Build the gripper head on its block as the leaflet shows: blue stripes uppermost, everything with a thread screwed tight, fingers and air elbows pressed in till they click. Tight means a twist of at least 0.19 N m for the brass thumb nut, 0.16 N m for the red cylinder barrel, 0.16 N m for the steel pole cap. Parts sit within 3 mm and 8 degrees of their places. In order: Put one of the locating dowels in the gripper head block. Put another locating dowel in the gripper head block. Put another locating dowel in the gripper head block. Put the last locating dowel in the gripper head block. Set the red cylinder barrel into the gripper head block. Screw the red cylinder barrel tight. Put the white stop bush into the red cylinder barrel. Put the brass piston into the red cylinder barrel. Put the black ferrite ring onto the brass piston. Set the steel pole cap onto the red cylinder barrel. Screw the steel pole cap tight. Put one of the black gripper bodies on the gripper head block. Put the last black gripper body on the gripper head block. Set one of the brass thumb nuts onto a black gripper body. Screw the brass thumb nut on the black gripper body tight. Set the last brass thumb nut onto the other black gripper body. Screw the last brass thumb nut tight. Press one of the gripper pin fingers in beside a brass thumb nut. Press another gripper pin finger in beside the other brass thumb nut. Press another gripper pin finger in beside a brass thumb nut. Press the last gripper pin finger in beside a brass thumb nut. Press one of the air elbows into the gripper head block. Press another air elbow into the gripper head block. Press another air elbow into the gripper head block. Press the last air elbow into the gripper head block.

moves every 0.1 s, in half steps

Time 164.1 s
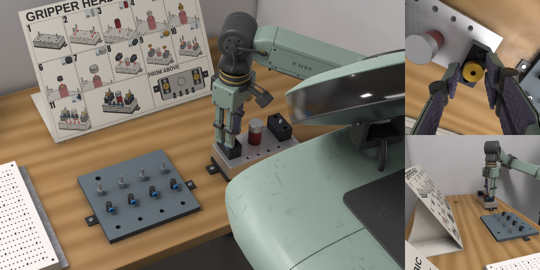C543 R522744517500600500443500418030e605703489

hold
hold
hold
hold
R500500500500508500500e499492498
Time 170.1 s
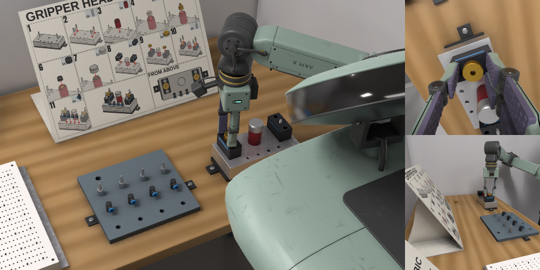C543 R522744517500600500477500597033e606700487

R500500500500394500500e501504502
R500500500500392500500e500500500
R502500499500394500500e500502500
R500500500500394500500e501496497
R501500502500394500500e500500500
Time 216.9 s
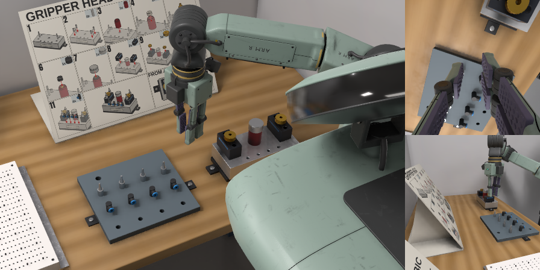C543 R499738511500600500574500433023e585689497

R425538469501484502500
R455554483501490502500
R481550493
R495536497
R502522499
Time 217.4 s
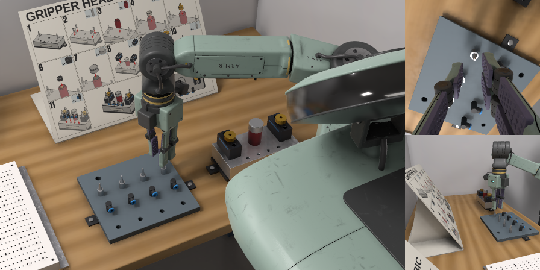C543 R485750505500600500581500441023e575692502

hold
R501502502
hold
R500500500
hold
R500502500
R501514497
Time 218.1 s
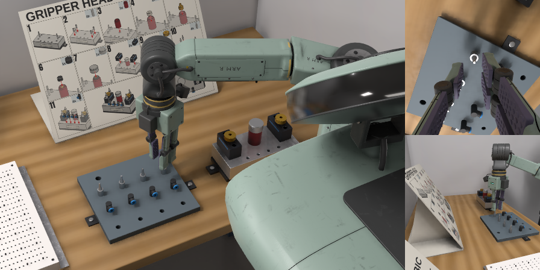C543 R485751506500600500581500441023e575693502

R503526495
R503534497
R500536500
R500528500
R500518500
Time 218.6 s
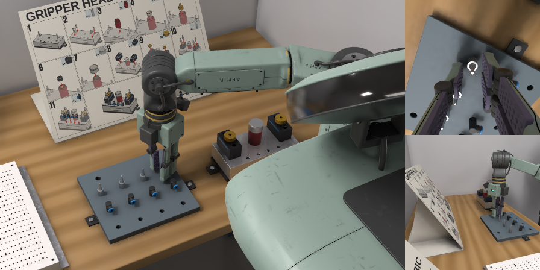C543 R486759505500600500581500441023e576696503

R500510500
hold
hold
R500498500500500500477
hold
R500500500
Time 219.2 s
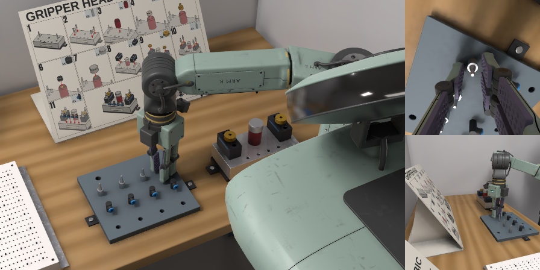C543 R486760505500600500581500441019e576697503

hold
hold
hold
hold
hold
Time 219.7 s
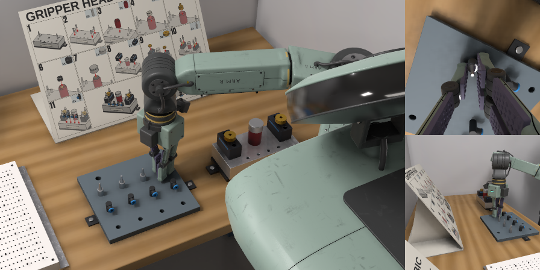C543 R486760505500600500581500441011e576697503

R500480500
R503458501
R514432504
R528418508500496500500e524476482
R553424517500488500500
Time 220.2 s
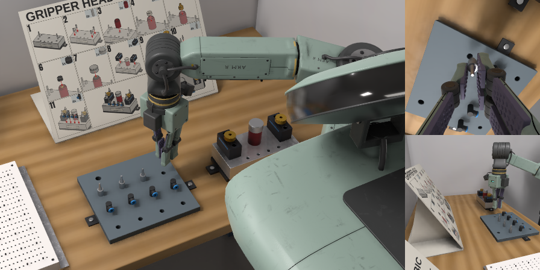C543 R488747506500600501581501442011e579692500

R579442523499480498500
R595456529497474499500
R599466528497472499500
R599472530500472500500
R599474530502470499500e568508456
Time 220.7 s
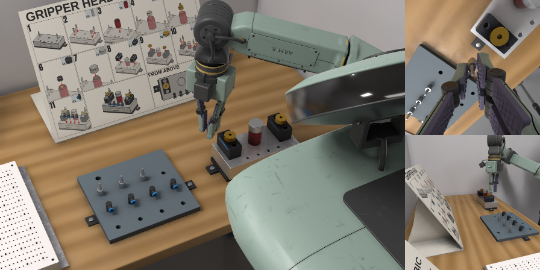C543 R512735513499600500592501461011e598694491

R602474531501470497500e565494446
R601474529499470498500e557494447
R601476529499472498500e553486441
R599482530499474498500e550494445
R598498530499476498500e544496446
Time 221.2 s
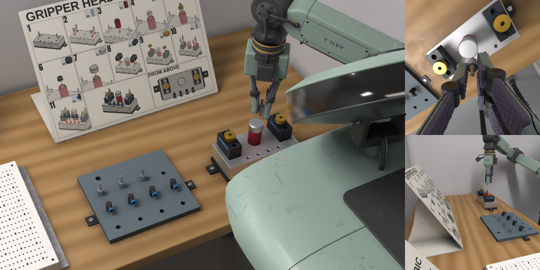C543 R540728521500600500599500488011e614692476

R588518525500482500500e539500450
R555540516502490499500e528512468
R521556506
R503552501
R500534500
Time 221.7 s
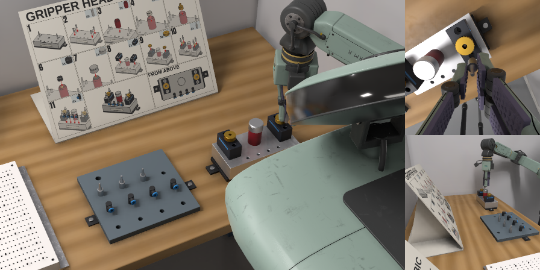C543 R552739525500600500600500497011e621696469

R500514500500500500500
hold
hold
hold
R498502501
R499504503
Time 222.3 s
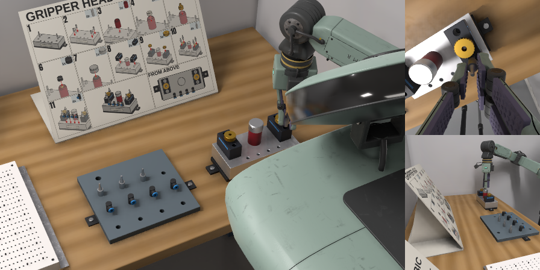C543 R552741525500600500600500497011e621697469

R499508503
R500508500
R499508498
R500508500
R500508500
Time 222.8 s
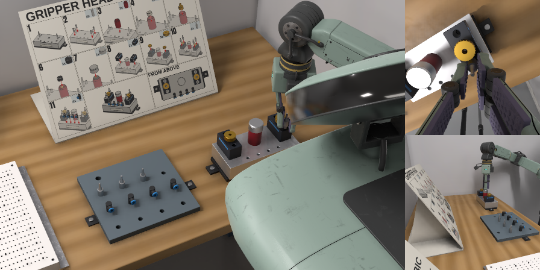C543 R552743526500600500600500496011e621698470

R500506500
hold
hold
hold
R500504500
R500508500
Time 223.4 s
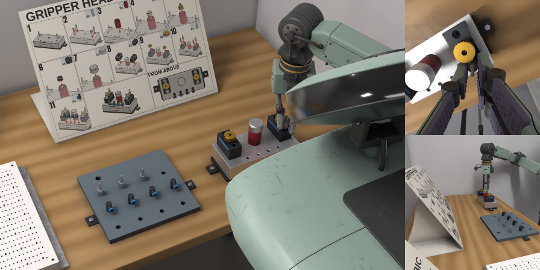C543 R552744526500600500600500497011e622699470

R500510500
R500514500
R500516500
R500516500
R500516500
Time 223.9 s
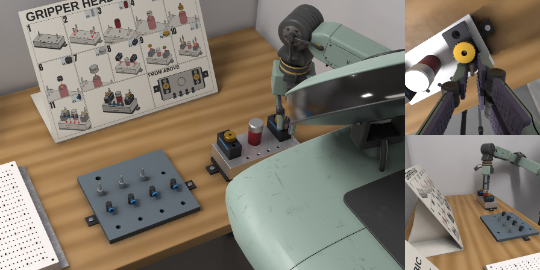C543 R552744525500600501600500497011e622699470

R500514500
R500510500
R500504500
R500500500
R500496500
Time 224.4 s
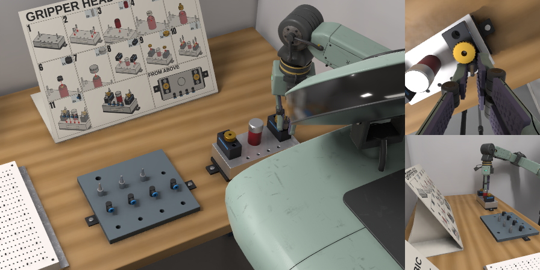C543 R552744525500600500600500497011e622699470

hold
hold
R500500500
hold
hold
hold
R500500500500500500510
R500500500500500500507
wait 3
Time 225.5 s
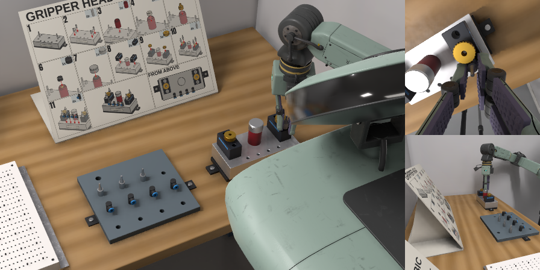C543 R552744526500600500600500497013e622699470

hold
hold
hold
R500492500
R500474500
R497450499
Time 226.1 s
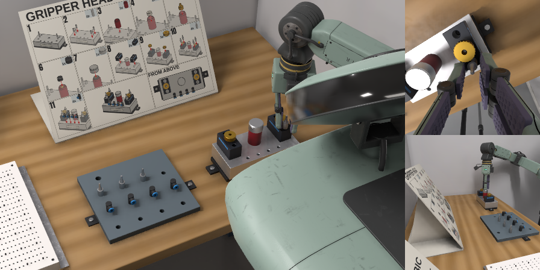C543 R552742526500600500600500496018e621698470

R491428497
R472424492
R439448479
R413482471500500500505
R402504468
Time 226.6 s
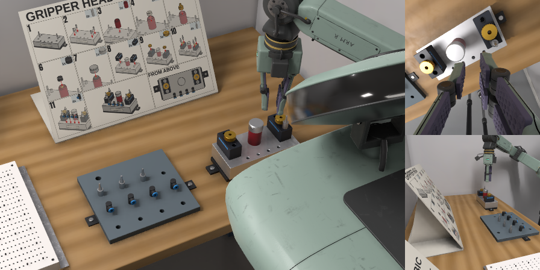C543 R540727521500600500600500497019e614688473

R402514470
R402520468
R404520467e445490545
R403522465e439516559
R404522469e435522560
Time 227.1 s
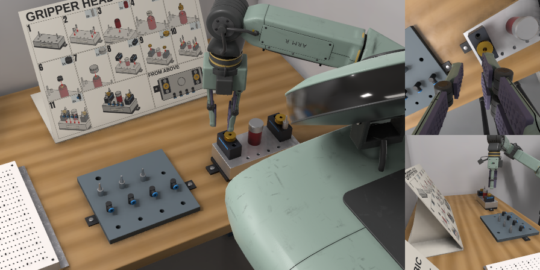C543 R514732512500600501600500497023e599685486

R402522468e428506552
R404522467e423506547
R402522468e416524554
R407524471e416522545
R409530470
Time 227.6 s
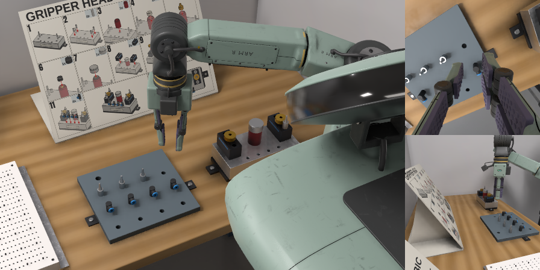C543 R488738504500600500600500496023e577689500

R420538473
R448546483
R477548493
R491538499
R497522499
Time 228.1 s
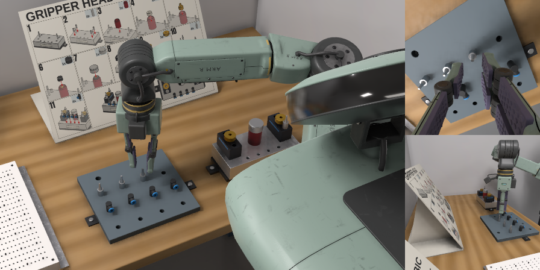C543 R476750499500600500600500497023e566692504

R500510500
hold
hold
hold
R501512497
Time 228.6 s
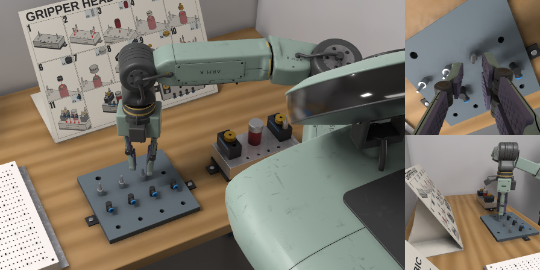C543 R476751499500600500600500497023e566693504

R503526497
R502536499
R500536500
R500530500
R500520500
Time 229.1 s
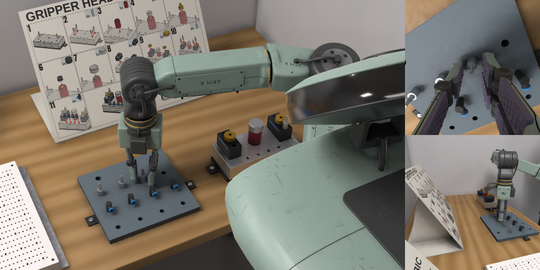C543 R476759499500600500600500497023e566696505

hold
R500502500
R500500500500500500477
hold
hold
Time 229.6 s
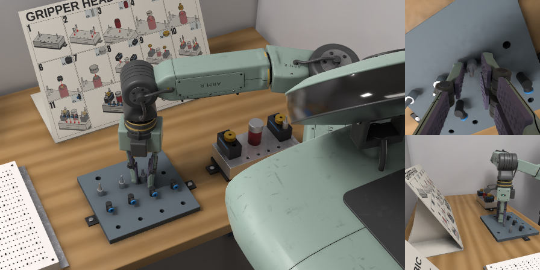C543 R476760499500600500600500497017e566696505

hold
hold
hold
hold
hold
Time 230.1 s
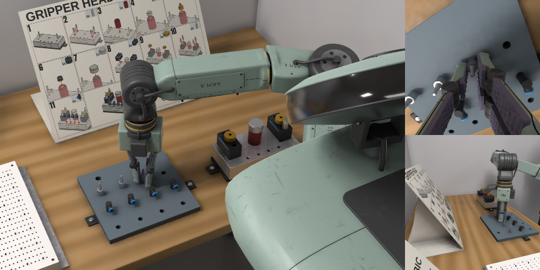C543 R476760499500600500600500497011e566696505

R500482500
R504462501
R525444505
R549438510
R572442517e568490476
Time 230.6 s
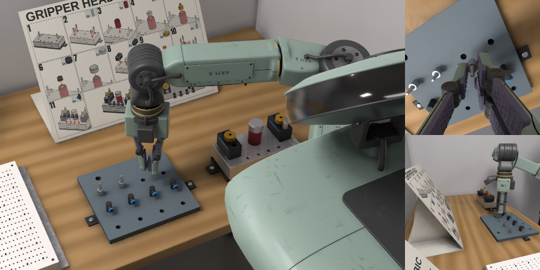C543 R481750500499600501600501497011e572692502

R584452520
R591458522
R593462521
R593462521
R591464522
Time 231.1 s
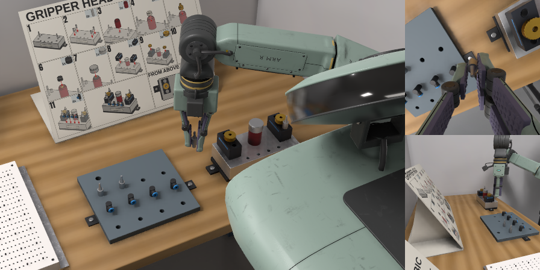C543 R505738506499600501600501497011e594691493

R593470521
R586482521
R563510514e542526474
R534536508
R512540505499500498500
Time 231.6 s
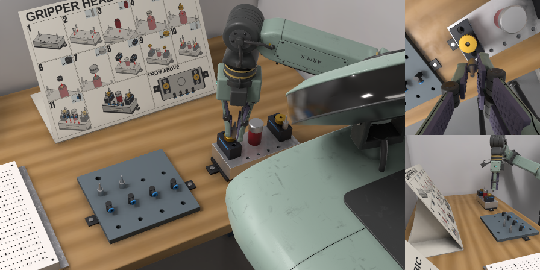C543 R524737510499600500600501497011e608697484

R503526501
R499514498
hold
hold
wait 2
R499502503
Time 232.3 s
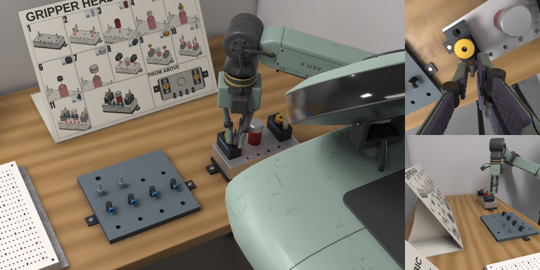C543 R524741510500600500600500497011e609698484

R499504503
R499506503
R500508500
R500508500
R500508500
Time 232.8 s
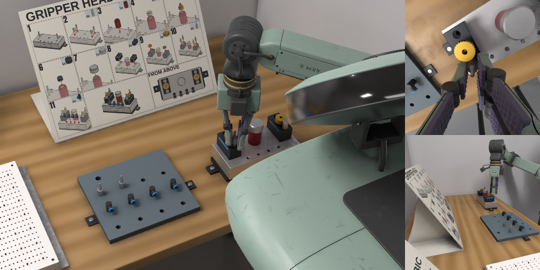C543 R524743511500600500600500497011e609699484

R500508500
R500506500
hold
hold
R500504500
R500508500
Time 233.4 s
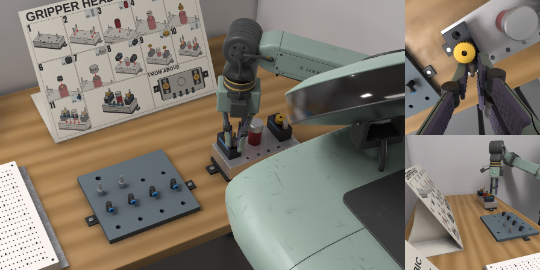C543 R524744511500600500600500497011e609700485

R500510500
R500514500
hold
R500516500
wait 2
R500510500
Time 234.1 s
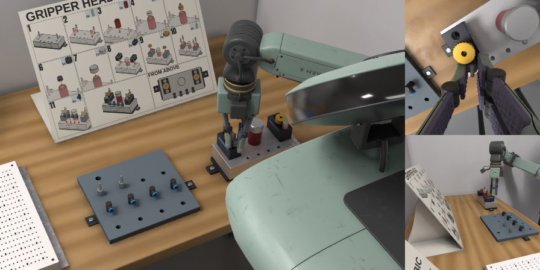C543 R524744511500600501600500496011e609700485

R500504500
R500500500
R500496500
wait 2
R500500500
hold
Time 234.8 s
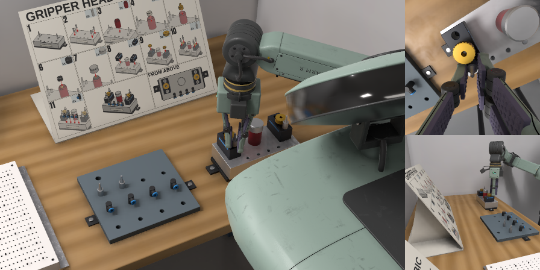C543 R524744511500600500600500497011e609700485

hold
hold
R500500500500500500510
R500500500500500500507
hold
hold
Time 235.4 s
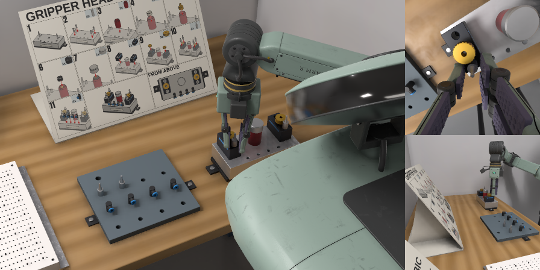C543 R524744511500600500600500497018e609700485

R500492500
R500474500
R498450501
R494424500
R475424493
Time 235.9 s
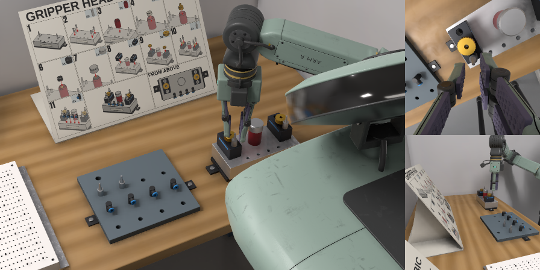C543 R523734511500600500600500496018e607694484

R439454486
R410490480499500498505
R401518479
R399528477
R403534478e423500541
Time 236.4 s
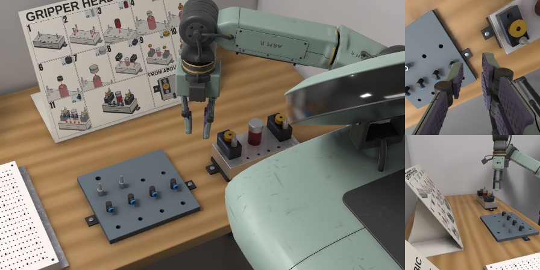C543 R502731506501600500600499497023e589686493

R400536477
R400538477
R403536478e412526540
R407538479e412542540
R414542481e421532529
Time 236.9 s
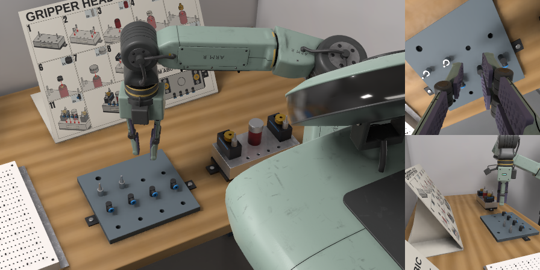C543 R475741499501600500600499497023e564690503

R434542485
R455540491
R480534496
R496524499
hold
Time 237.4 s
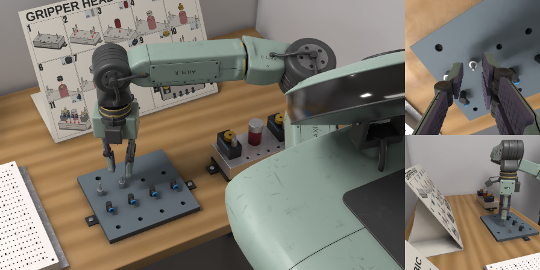C543 R465750497501600500600499496023e554694506

hold
hold
R503512501
R502526499
R500536500
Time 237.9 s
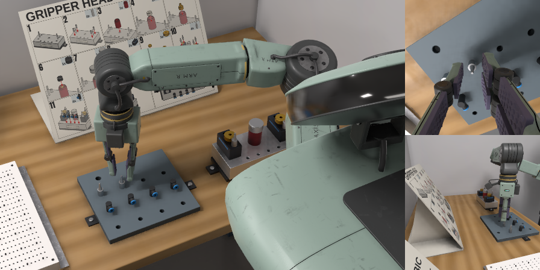C543 R466753497500600500600500497023e555696506

R500538500
R500530500
R500520500
hold
R500502500
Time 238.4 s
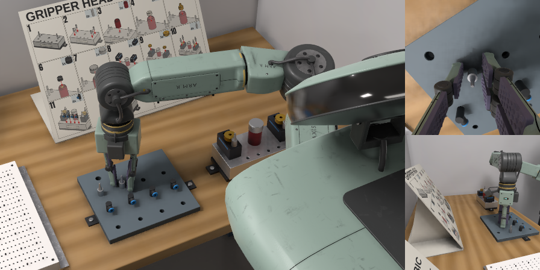C543 R465760497500600500600500497023e555698507

R500500500501500502477
hold
R500500500500500500500
hold
hold
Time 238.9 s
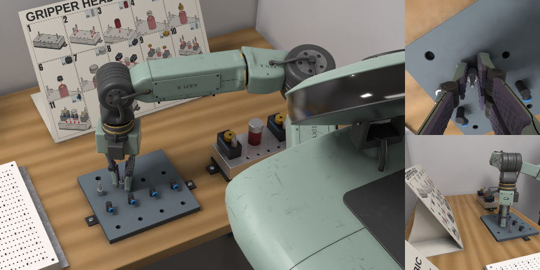C543 R465760497500600500600500497012e555699507

hold
hold
hold
R500480500
R505456503
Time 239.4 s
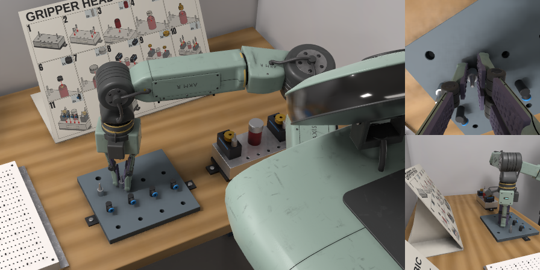C543 R465759497500600500600500497011e555698507

R525438513500494500500
R550434524500486500500
R572446534500478500500e567494487
R588462541499472498500e580512487
R594472546499468498500e583518484
